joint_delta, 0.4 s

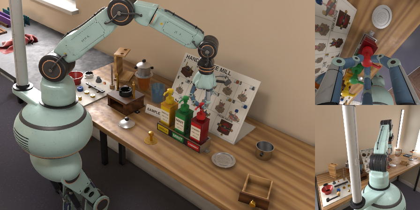R joints 57 40 73 5 65 121, 326 -506 221, 0 0 -100, -100 1 0, 20, tips 0 -19 145, 14 9 145, -17 9 145. Torso joints 309. Base. Camera -770 -1253 1036, 63 57 -53, 68 -73 3

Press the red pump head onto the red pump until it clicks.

R499512506501485499502t500529482i465480470m537480470 B500500500
